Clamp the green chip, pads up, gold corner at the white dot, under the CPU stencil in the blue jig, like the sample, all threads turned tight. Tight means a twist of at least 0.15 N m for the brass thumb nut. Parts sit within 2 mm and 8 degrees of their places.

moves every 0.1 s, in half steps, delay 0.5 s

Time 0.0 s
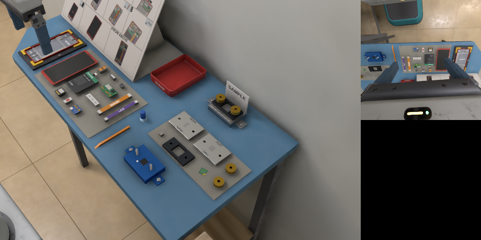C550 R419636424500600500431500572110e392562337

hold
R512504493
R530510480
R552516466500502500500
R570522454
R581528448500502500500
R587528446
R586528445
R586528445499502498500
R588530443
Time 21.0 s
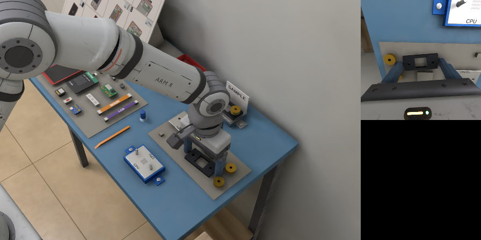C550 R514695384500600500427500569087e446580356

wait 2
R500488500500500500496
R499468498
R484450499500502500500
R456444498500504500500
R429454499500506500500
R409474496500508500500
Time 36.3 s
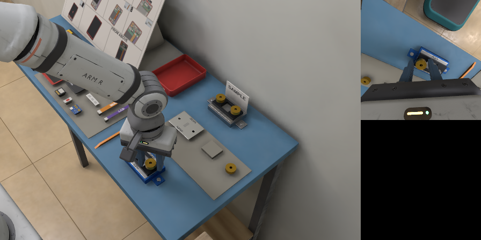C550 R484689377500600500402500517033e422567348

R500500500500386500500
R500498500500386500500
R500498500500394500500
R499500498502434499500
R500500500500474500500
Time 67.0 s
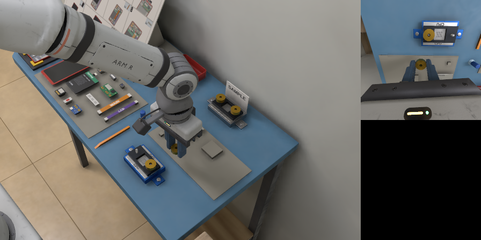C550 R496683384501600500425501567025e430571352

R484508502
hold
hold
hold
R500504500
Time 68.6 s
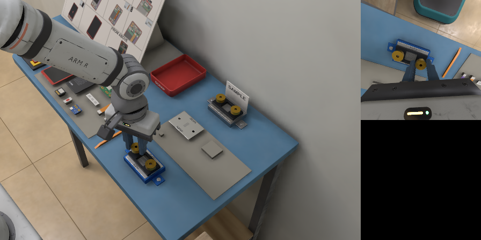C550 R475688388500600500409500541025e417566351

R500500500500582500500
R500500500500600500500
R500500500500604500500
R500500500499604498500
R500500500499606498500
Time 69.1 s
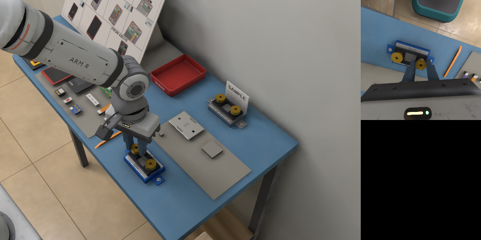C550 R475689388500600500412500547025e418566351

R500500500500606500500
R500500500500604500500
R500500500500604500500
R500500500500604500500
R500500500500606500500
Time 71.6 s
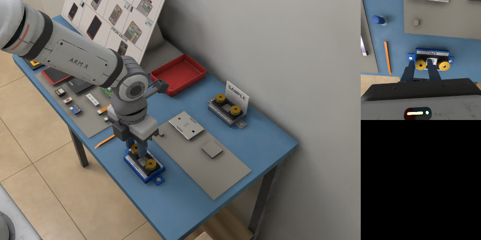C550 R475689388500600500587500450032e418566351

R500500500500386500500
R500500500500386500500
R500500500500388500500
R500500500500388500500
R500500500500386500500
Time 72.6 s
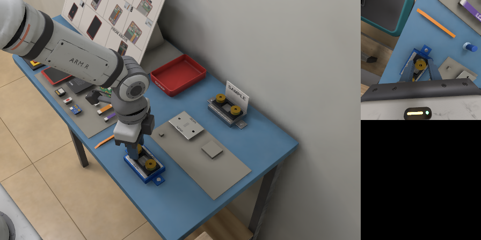C550 R475689388500600500512500599032e418566351

R500500500500388500500
R500500500500386500500
R500500500500386500500
R500500500500386500500
R500500500500386500500
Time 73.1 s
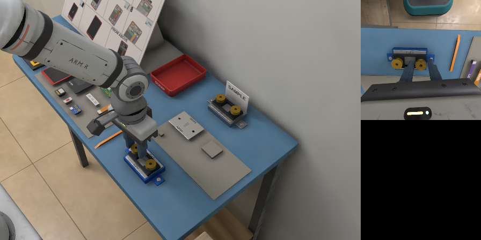C550 R475689388500600500420500561032e418566351

R500500500500388500500
R500498500500388500500
R500498500500386500500
R500500500500386500500
R500500500500386500500
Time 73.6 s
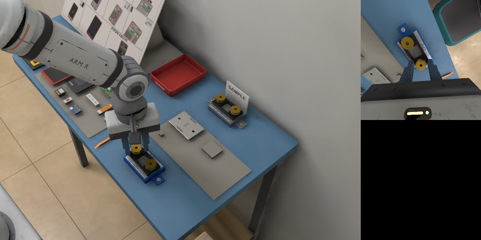C550 R475689388500600500412500453032e418566351

R499500498500394500500
R499500498500434500500
R500500500501476502500
R500500500501496502500
R500500500500500500500
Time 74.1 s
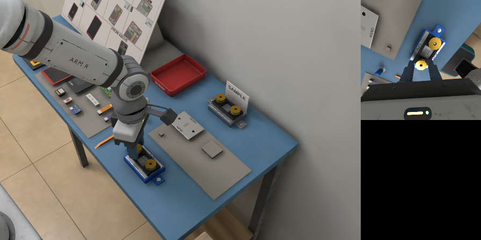C550 R475689388500600500496500400032e418566351

hold
hold
R500498500500506500487
R500498500500518500500
R500500500500554500500
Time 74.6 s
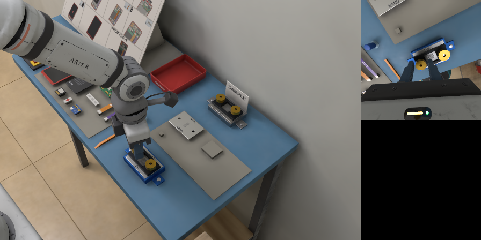C550 R475689388500600500535500406032e418567351

R500500500500590500500
R500500500500610500500
R500500500500614500494
R500500500500614500500
R500500500500614500500
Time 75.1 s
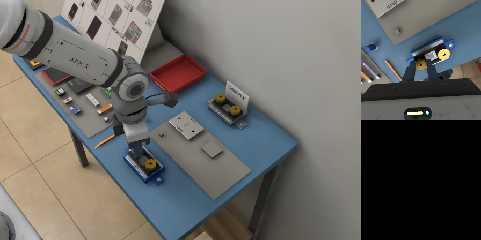C550 R475689388500600500530500405025e418566351

R500500500500614500500
R500500500500612500500
R500500500498612501500
R500500500498614501500
R500500500500614500500
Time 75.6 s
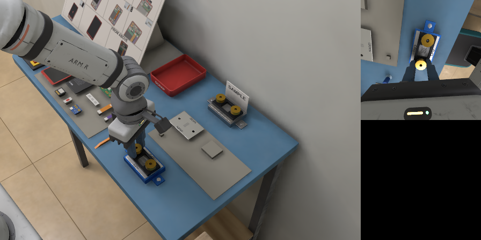C550 R475689388500600500441500420025e418566351

R500500500500614500500
R500500500500614500500
R500500500500614500500
R500500500500614500500
R500500500500612500500
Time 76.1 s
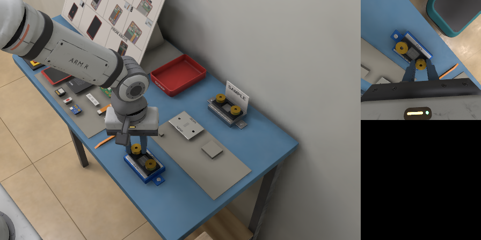C550 R475689388500600500401500510025e418566351

R500500500500612500500
R500500500500614500500
R500500500500614500500
R500500500500614500500
R500500500500614500500
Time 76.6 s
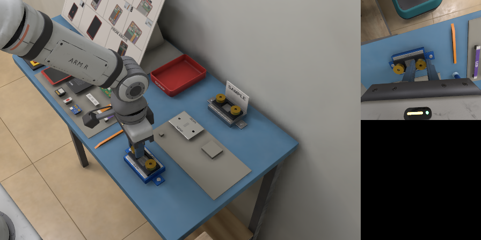C550 R475689388500600500468500595025e418566351

R500500500500614500500
R500500500500614500500
R500500500500612500500
R500500500500612500500
R500500500500614500500
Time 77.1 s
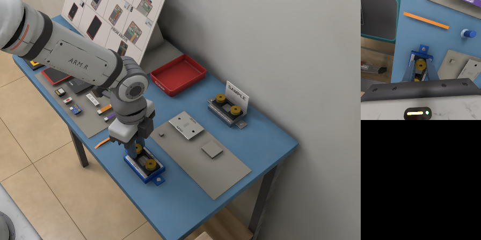C550 R475689388500600500565500576025e418566351

R500500500500614500500
R500500500500606500500
R500500500501568502500
hold
R500500500500504500500
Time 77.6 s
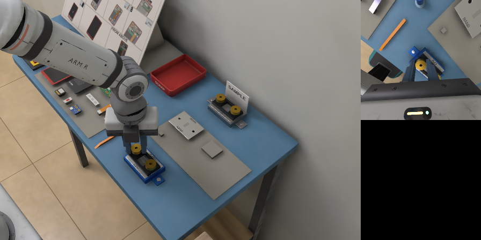C550 R475689388501600500600499493025e418566351

hold
hold
R500500500500494500510
R500500500500482500508
R500500500500446500500
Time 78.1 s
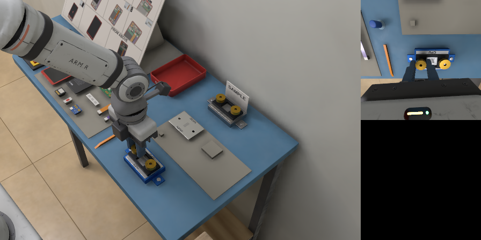C550 R475689388500600500570500429025e418566351

R500500500500410500500
R500500500500390500500
R500500500500386500500
R500500500500386500500
R500500500500388500500
R500500500500388500500
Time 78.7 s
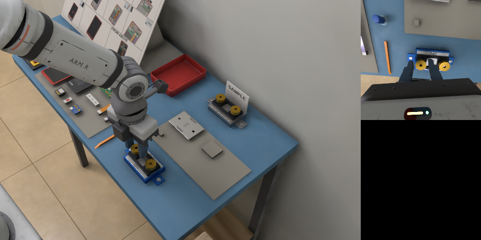C550 R475689388500600500587500451032e418566351

R500500500500386500500
R500498500500386500500
R500498500500386500500
R500500500500388500500
R500500500500388500500
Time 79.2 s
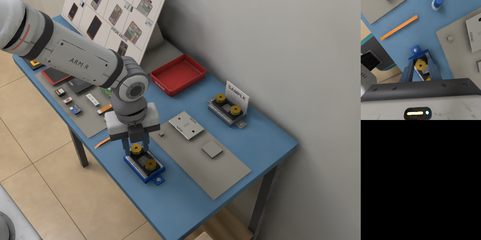C550 R475689388500600500592500540032e418567351

R500500500500386500500
R499500498500386500500
R499500498500386500500
R500500500500386500500
R500498500500388500500
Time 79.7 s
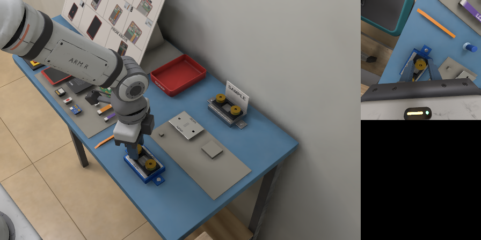C550 R475689388501600500502500600032e418566351

R500500500500388500500
R500500500500386500500
R500500500500386500500
R500498500500386500500
R500500500500386500500
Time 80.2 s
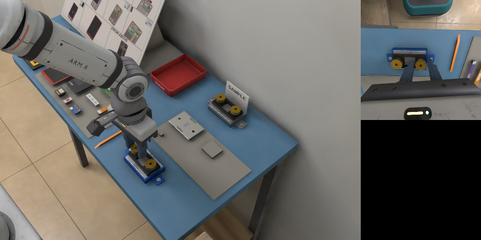C550 R475689388500600500421500561032e418566351

R500500500500388500500
R500500500500388500500
R500498500500386500500
R500500500500386500500
R500500500502386499500
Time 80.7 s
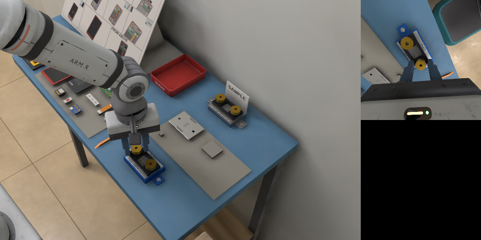C550 R475689388500600500407500463032e418566351

R500500500502394499500
R500500500500434500500
R500500500500476500500
R500500500500496500500
hold
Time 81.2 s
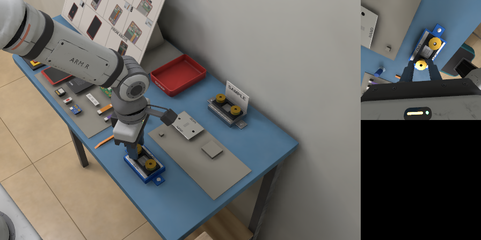C550 R475689388500600500495500400032e418567351

R500500500500502500487
R500500500500506500500
R499498498500518500500
R499498498500554500500
R499498498500590500500
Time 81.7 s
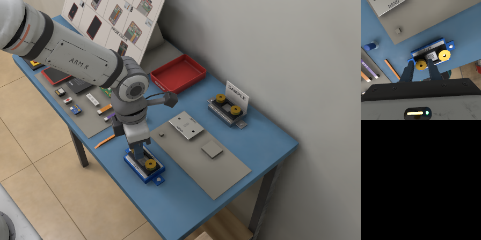C550 R475689388500600500535500406032e418567351

R500498500500608500494
R500498500500614500500
R500498500500614500500
R500498500500614500500
R500498500500614500500
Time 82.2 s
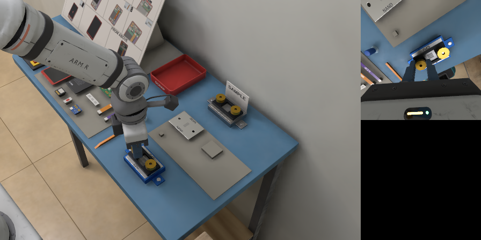C550 R475689388500600500517500401025e418566351

R500498500500614500500
R500498500500612500500
R500498500500612500500
R500498500500614500500
R500498500500614500500
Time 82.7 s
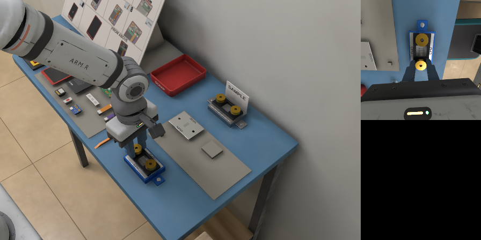C550 R475689388500600500419500442025e418567351

R500498500500614500500
R500498500500614500500
R500498500500614500500
R500498500500612500500
R500498500500612500500
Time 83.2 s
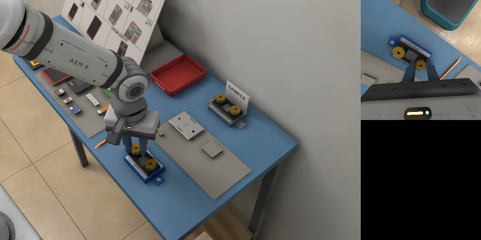C550 R475689388500600500405500531025e418566351

R500498500500614500500
R502498499500614500500
R502498499500614500500
R502498499500614500500
R502498499500614500500
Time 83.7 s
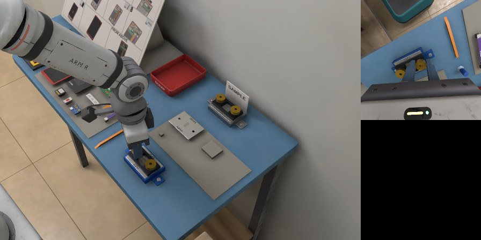C550 R475689388500600500478500597025e418566351

R502498499498612501500
R502498499498612501500
R502498499500614500500
R502498499500614500500
R499498498500614500500
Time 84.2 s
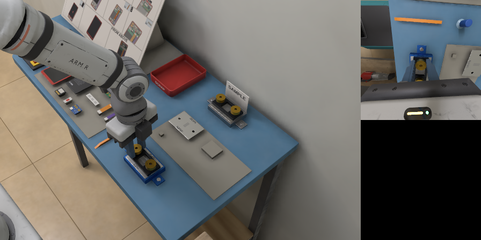C550 R475689388500600500573500569025e418567351

R499498498497606500500
R499498498498568501500
R499498498500526500500
hold
hold
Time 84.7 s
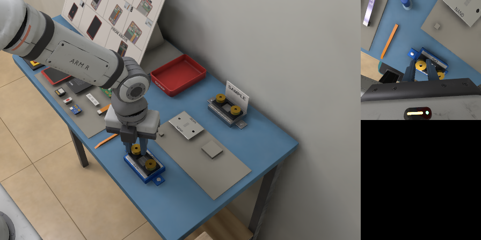C550 R475689388500600500593500463025e418567351

R499498498500494500510
R499498498500482500508
R499498498500444500500
R499498498500408500500
R500500500500390500500
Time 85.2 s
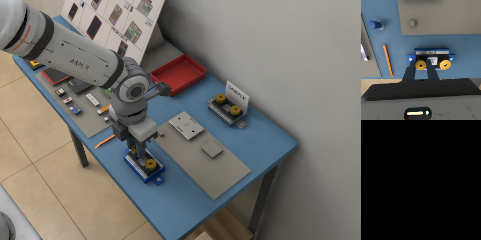C550 R475689388500600500570500429025e418567351

R501500502500386500500
R500500500500386500500
R500500500500388500500
R500500500500388500500
R500500500500386500500
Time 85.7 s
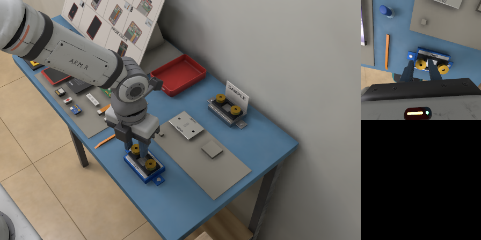C550 R475689388500600500591500460033e418566351

R500500500501386502500
R500500500501386502500
R500500500500388500500
R499500498500388500500
R500500500500386500500
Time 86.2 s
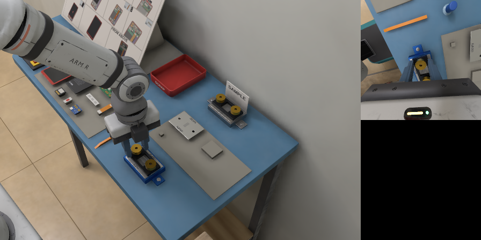C550 R475689388500600500582500558033e418567351

R500500500500386500500
R500498500500386500500
R500498500500386500500
R500500500501388502500
R500500500501388502500
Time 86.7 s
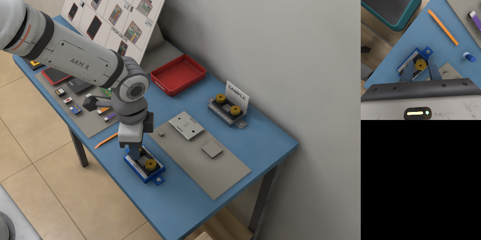C550 R475689388500600500492500600033e418567351

R500500500502386499500
R500500500502386499500
R499500498500386500500
R500500500500388500500
R500498500500388500500
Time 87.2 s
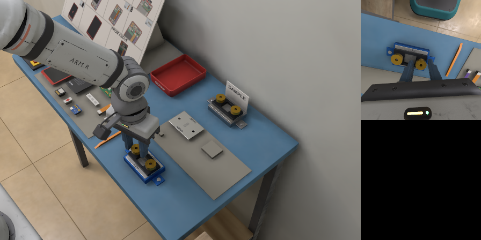C550 R475689388499600500406500534033e418567351

R500498500500386500500
R500500500502386499500
R500500500502386499500
R500500500500388500500
R500500500500394500500
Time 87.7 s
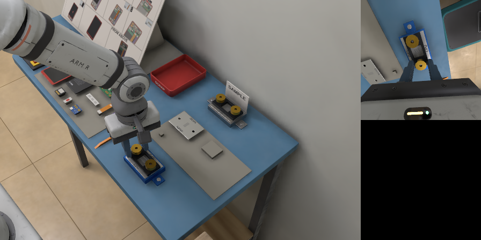C550 R475689388500600500417500444033e418567351

R500500500500432500500
hold
hold
hold
R500500500501506502487
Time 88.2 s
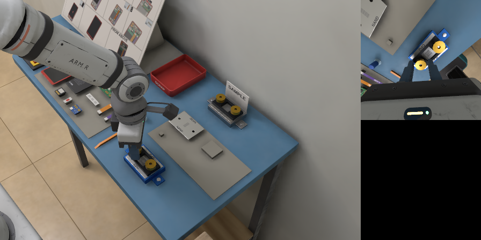C550 R475689388500600500505500400033e418567351

R500500500501518502500
R500500500500554500500
R500500500499590498500
R500500500500608500500
R500500500498612501494
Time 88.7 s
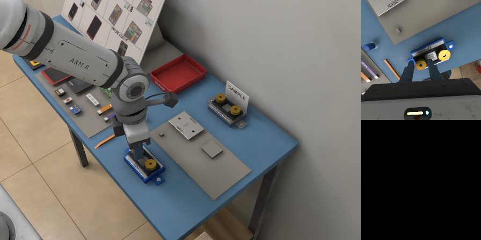C550 R475689388500600500535500406033e418567351

R500500500498614501500
R500500500500614500500
R500500500500614500500
R500500500498614501500
R500500500498614501500
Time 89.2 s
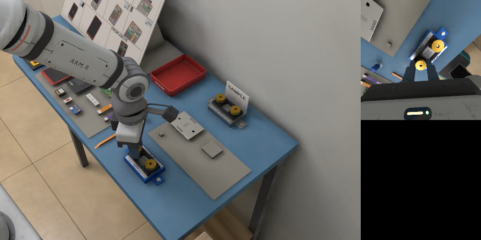C550 R475689388500600500468500405025e418567351

R500500500498614501500
R500500500500614500500
R500500500500612500500
R500500500500612500500
R500500500498614501500
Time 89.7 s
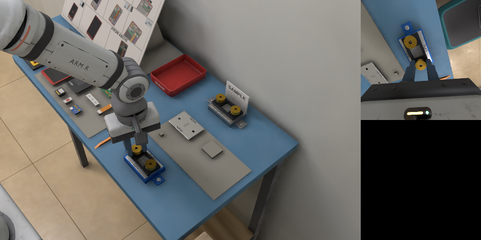C550 R475689388500600500405500469025e418567351

R500500500498614501500
R500500500500614500500
R500500500500614500500
R500500500500614500500
R500500500500612500500
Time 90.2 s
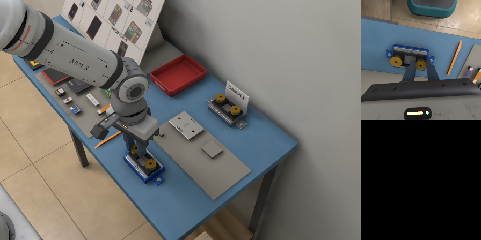C550 R475689388500600500425500566025e418567351

R500500500498612501500
R500500500498614501500
R500500500498614501500
R500500500499614498500
R500500500500614500500
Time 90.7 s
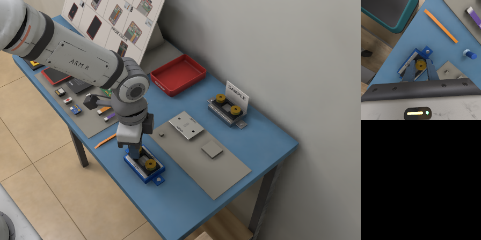C550 R475689388500600500519500598025e418567351

R500500500500614500500
R500500500498612501500
R500500500498612501500
R500500500500606500500
R500500500500568500500
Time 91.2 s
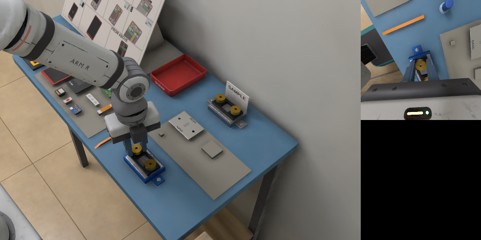C550 R475689388500600500597500523025e418567351

R500498500500526500500
hold
hold
hold
hold
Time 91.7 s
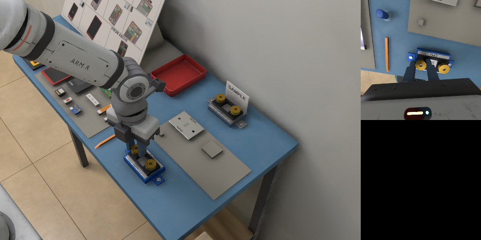C550 R475689388500600500578500438025e418567351

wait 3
R500496500500494500510
R500496500500482500508
R500496500500446500500
R499500498500410500500
R499502498500392500500
R499500498500388500500
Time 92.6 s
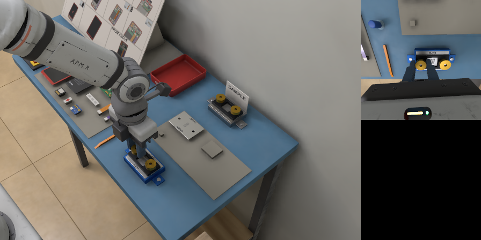C550 R475689388500600500571500429025e418567351

R500498500500388500500
R500500500501388502500
R500500500501388502500
R500500500502388499500
R500500500502388499500
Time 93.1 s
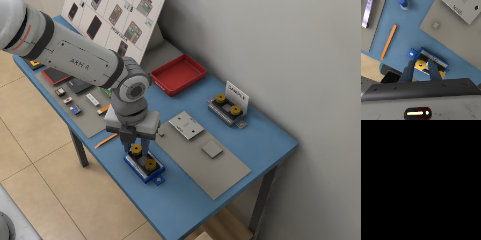C550 R475689388500600500600500499033e418567351

R500500500500386500500
R500500500500386500500
R500500500500388500500
R500498500500388500500
R500498500500388500500
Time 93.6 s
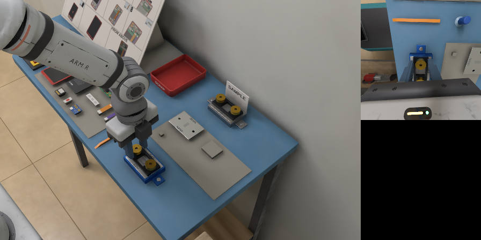C550 R475689388500600500561500579033e418567351

R500500500500388500500
R500500500500388500500
R500500500500388500500
R500500500500386500500
R500500500500386500500
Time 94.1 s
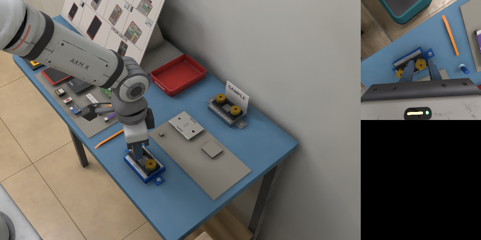C550 R475689388500600500463500593033e418567351

R500500500501388502500
R499500498501388502500
R499500498502388499500
R500500500502388499500
R500498500500388500500
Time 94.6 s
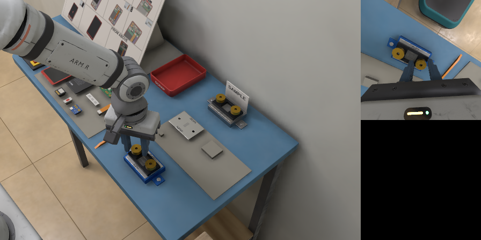C550 R475689388500600500400500506033e418567351

R500498500500388500500
R500500500502388499500
R500500500502386499500
R500500500500394500500
R500500500500434500500
